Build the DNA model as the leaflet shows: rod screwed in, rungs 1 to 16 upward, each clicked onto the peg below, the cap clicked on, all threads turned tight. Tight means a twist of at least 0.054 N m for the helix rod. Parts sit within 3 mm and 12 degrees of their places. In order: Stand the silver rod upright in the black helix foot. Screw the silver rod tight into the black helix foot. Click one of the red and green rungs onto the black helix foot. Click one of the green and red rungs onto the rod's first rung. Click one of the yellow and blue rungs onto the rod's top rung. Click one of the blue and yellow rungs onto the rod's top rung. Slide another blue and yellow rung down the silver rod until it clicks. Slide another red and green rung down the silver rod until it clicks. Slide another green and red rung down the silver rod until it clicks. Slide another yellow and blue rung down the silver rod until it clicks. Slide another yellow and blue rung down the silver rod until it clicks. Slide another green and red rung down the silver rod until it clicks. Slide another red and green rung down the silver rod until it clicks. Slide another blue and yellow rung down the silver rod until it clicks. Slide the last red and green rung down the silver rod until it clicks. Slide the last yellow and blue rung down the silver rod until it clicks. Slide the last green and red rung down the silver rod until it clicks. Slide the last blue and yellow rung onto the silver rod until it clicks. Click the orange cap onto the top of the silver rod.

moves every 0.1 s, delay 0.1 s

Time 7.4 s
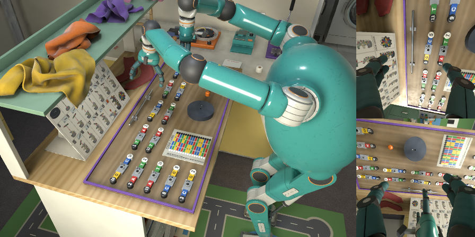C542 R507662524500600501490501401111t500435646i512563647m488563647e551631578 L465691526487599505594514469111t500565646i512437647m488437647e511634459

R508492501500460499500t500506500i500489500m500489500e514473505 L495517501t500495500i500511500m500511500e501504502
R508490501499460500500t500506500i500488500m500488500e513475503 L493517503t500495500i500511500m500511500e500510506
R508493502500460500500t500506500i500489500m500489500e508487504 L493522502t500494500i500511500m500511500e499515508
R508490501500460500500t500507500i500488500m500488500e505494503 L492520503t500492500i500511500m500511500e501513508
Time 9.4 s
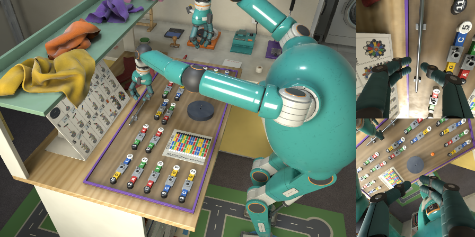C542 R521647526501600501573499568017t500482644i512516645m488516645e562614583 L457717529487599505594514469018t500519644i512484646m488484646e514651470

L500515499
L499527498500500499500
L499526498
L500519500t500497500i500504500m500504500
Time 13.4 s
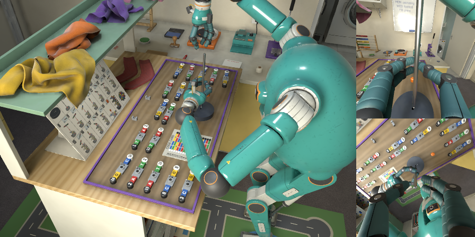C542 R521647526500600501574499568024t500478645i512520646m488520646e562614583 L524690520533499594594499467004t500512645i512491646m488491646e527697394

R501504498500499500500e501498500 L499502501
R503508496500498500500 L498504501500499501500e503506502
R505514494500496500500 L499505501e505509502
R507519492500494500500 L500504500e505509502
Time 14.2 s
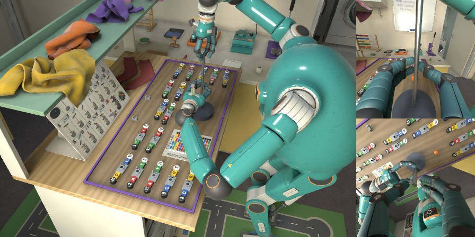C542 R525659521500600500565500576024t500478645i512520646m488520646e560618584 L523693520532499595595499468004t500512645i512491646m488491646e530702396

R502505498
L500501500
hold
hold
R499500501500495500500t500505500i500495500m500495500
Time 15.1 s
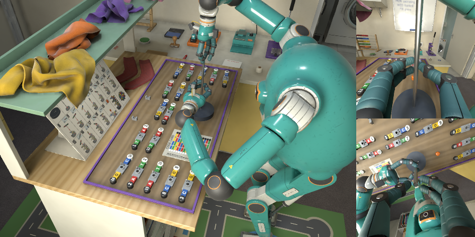C542 R526660520500600500558500582015t500483645i512516647m488516647e560619584 L523694520532499595595499468004t500512645i512491646m488491646e531703396

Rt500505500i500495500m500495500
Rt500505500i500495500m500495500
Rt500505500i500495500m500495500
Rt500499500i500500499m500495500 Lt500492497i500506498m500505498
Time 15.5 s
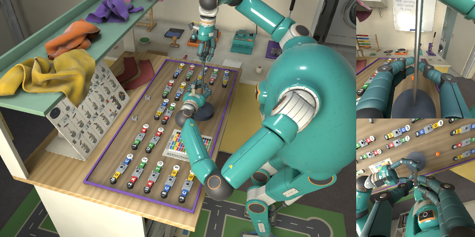C542 R526660520500600500558500582005t500489646i512511647m488510647e560619585 L523694520532499595595499468004t500512645i512491646m488491646e531703396

Rt500502499i500497499m500499500 Lt500497499i500502499m500502499
Rt500506498i500495498m500498499 Lt500501500i500499500m500499500e503505502
Rt500509496i500492497m500497497 Lt500502500i500498500m500498500
Rt500506497i500494497m500498498 Lt500503500i500497500m500497500
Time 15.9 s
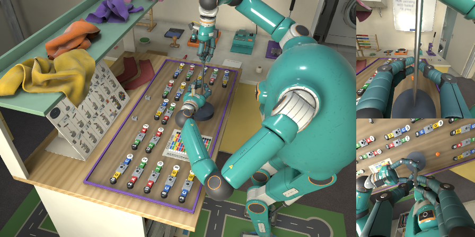C542 R526660520500600500558500582002t500490646i512511647m488506647e560619585 L523694520532499595595500468006t500514645i512490647m488490646e531704397

Rt500506497i500493497m500498499 Lt500504500i500496500m500496500
Lt500504500i500494500m500494500
Lt500502500
Ri500492498
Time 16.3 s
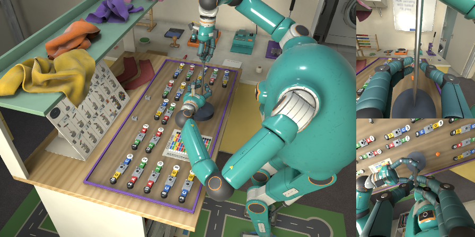C542 R526660520500600500558500582000t500491645i512510647m488504645e560619584 L523694520532499595595499468015t500518645i512486646m488486646e532705397

Rt500507498
R500500500500504500500
R499500500500525500500t500507497i500492497m500499500 L500500499500499500500
R498501499500547500500e505489499 L500500498500498500500e505504498
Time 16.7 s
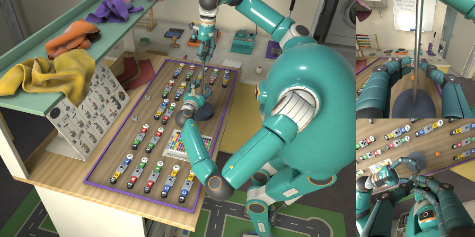C542 R526660520500600500560500580000t500491646i512510647m488503645e560619584 L523694520532499595595499468018t500518645i512483647m488483646e532705397

R498501499500556500500t500508497
R498500500499558500500t500508496i500491496m500499499e507486498 L501500500500499500500
R497500500499558500500 L501501500500496500500
R497500501500558500500 L501501500500493500500
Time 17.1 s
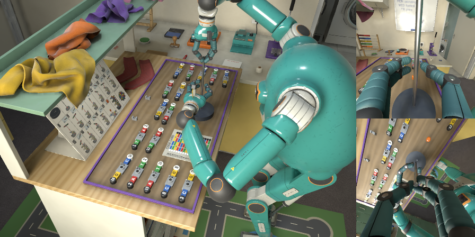C542 R525661520500600501597500525000t500491645i512510647m488503645e562614584 L523694519530499595595500470019t500518645i512483647m488483646e533706396

R498500501500559500500t500507497e507487497 L501500500500492500500
R498500501500558500500 L501500500500492500500
R498500502500558500500e508486497 L501500499500492500500
R499500502500558500500 L501500499500492500500
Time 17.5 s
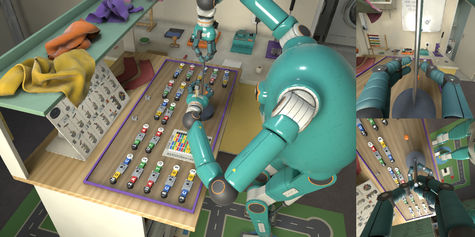C542 R524661520500600500574500432000t500491645i512510647m488502644e565609582 L523694520519500598598500481019t500518645i512483647m488483646e534704392

R500500502499558500500e509487498 L501500500500492500500
R500500503499558500500 L502500501500492500500
R500500502500558500500e510486496 L502500501500492500500
R501500502500559500500 L501500499500492500500
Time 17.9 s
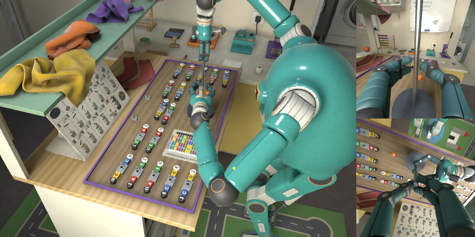C542 R523661522500600500506500400000t500491645i512510647m488502644e568604582 L523694520508500600600500492019t500518645i512483647m488483646e532698388

R501500502500558500500e510486495 L500500498500495500500
R502500501500558500500
R502500500500559500500e511484492
R502500500500558500500
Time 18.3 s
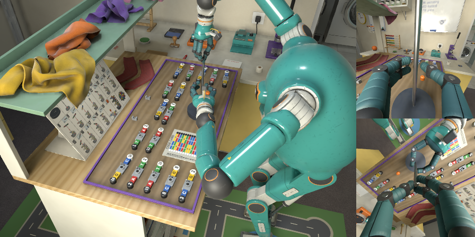C542 R524661523500600500419500441000t500491645i512510647m488502644e573597579 L524694519499499600600500501019t500518645i512483647m488483646e527687387

R502500500500557500500e511486490
R502501499500556500500e507492494
R502500499500555500500e502498499
R501500499500556500500 L499499500
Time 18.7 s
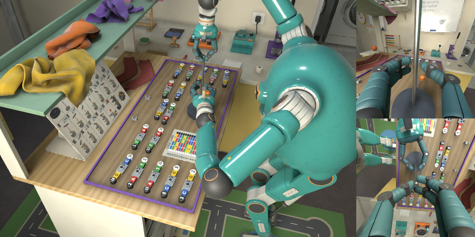C542 R525661523500600500403500524000t500491645i512510647m488502644e577592576 L524694519499499600600500501019t500518645i512483647m488483646e527687387

R501501498500555500500e501499499
R501500497500555500500e497503503
R500500498499556500500e497504503
R500501498500556500500
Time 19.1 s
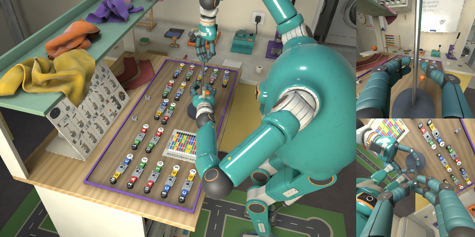C542 R526661522500600500452500588000t500491645i512510647m488502644e577592576 L524694519499499600600500501019t500518645i512483647m488483646e527687387

R500500499500541500500t500503499i500496499
R500500499500518500500t500499500i500501500
Rt500498500i500502500m500502500
Rt500497500i500503500m500504500
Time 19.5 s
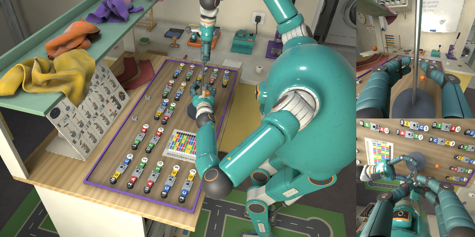C542 R526661521500600500509500600000t500491645i512511647m488502644e578590574 L524693519499499600600500501019t500518645i512483647m488483646e527687387

Rt500496500i500504500m500505501
Rt500495500m500507502
Rm500507502
Rt500498500m500507502
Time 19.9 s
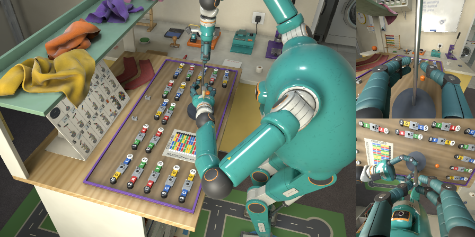C542 R526661521500600500509500600008t500486646i512515647m488507645e578590574 L524694519499499600600500501019t500518645i512483647m488483646e527687387

hold
hold
Rm500502500
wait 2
R500500501500476500500e485522518
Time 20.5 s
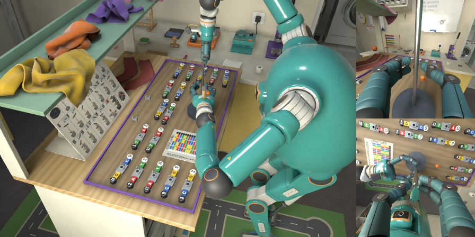C542 R526661521500600500509500600014t500484646i512515647m488514646e578590574 L524694519499499600600500501019t500518645i512483647m488483646e527687387

R499500503500451500500
R497501505500443500500
R499500503500443500500
R499500502500442500500
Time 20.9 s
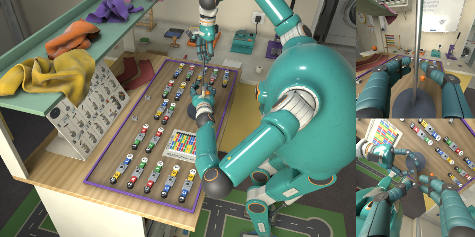C542 R526661522500600500453500588014t500484646i512515647m488515646e572599581 L524694520499500600600500501019t500518645i512483647m488483646e527687387

R498500501500442500500e491514505
R497500501500442500500
R497500500500442500500
R497500500500443500500e494509501
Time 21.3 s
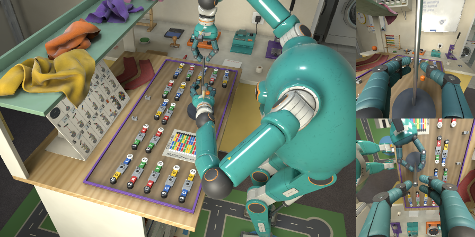C542 R525661523500600500402500520014t500484646i512515647m488515646e568606584 L524694519499499600600500501019t500518645i512483647m488483646e527687387

R497500499500444501500
R498500498500443501500e494509501
R498501499501442500500
R498500498501442500500
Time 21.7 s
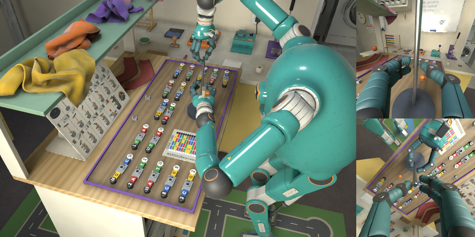C542 R524661522500600500422500438014t500484646i512515647m488515646e565611585 L524693519499499600600500501019t500518645i512483647m488483646e527687387

R499500497500442500500e491512498
R500500497500442500500
R500500497500441500500e493511499
R501501498500442500500
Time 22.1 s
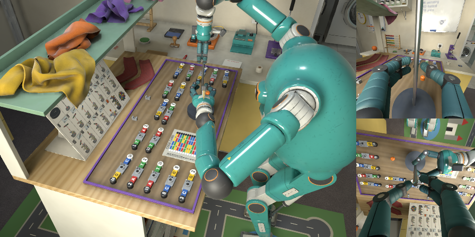C542 R523661521500600500498500400014t500484646i512515647m488515646e561616584 L524694519499499600600500501019t500518645i512483647m488483646e527687387

R501500498500442501500
R502501498501442500500e496506498
R502500498501442500500e501497499
R502499498500442500500
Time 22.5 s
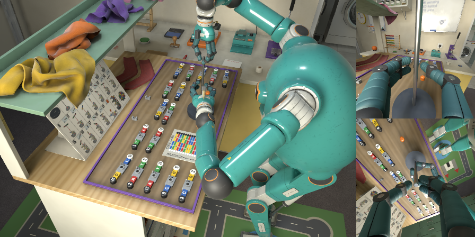C542 R524661520500600500577500436014t500484646i512515647m488515646e558621584 L524694519499500600600500501019t500518645i512483647m488483646e527687387

R503500499500442500500e498504500
R503501500500442500500e500501501
R503499501500442501500t500504500i500495499m500497500e502497501
R503500501500442500500t500505500i500494499m500496500e500504503
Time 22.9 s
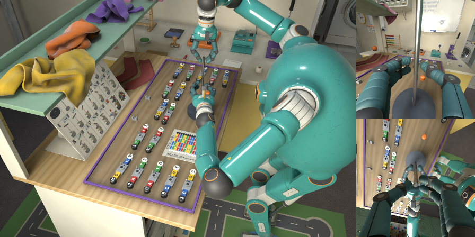C542 R525661520501600500600499507014t500484646i512515647m488515646e558621584 L524694519499499600600500501019t500518645i512483647m488483646e527687387

R502500501500444500500t500505500i500494500m500496500
R501501501500464500500t500505500i500495500m500495500e497508501
R500500501500487500500t500505500i500501500m500495500
R500500500500498500500t500500499i500501499m500495500
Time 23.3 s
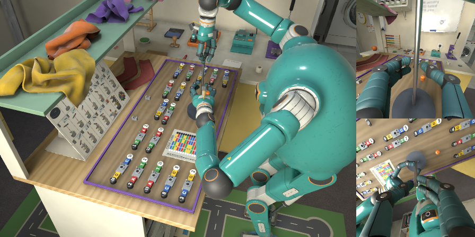C542 R526661520500600500560500580004t500489646i512511647m488511646e557624584 L524694519499499600600500501019t500518645i512483647m488483646e527687387

Rt500499499m500495500
R500500500500503500500t500504498i500495498m500499499
R499500500500522500500t500509497i500492498m500498498
R498500499500545500500t500507498i500494499m500500499e505488499
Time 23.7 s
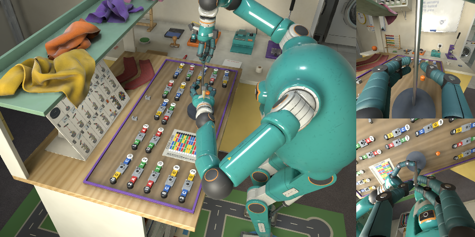C542 R526661520500600500559500580002t500489645i512511646m488505646e557624584 L524694519499499600600500501019t500518645i512483647m488483646e527687387

R498500499500556500500t500505499m500501500
R498500500500558500500i500494498m500501500
R497500500500558500500t500506498m500499500e505488498
R497500500500558500500t500507497i500493498
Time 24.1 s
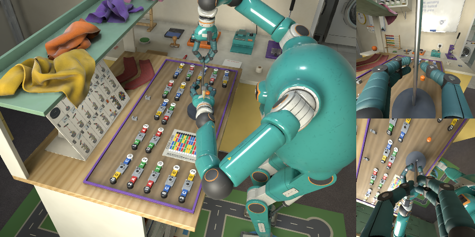C542 R525661520500600500599500516000t500491646i512510647m488505645e559619584 L524694519499499600600500501019t500518645i512483647m488483646e527687387

R498500501500558500500t500508496i500492497m500498499e507487499
R498500502499558500500m500498499
R498500502499558500500t500508496i500491496m500498499e508487500
R499500502500559500500
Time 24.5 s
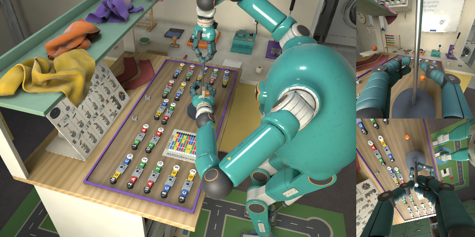C542 R524661520500600500575500434000t500492645i512511647m488504645e562614584 L524694519499499600600500501019t500518645i512483647m488483646e527687387

R500500501500559500500e508487498
R500500502500558500500
R500500502500558500500e509487498
R500500502499558500500
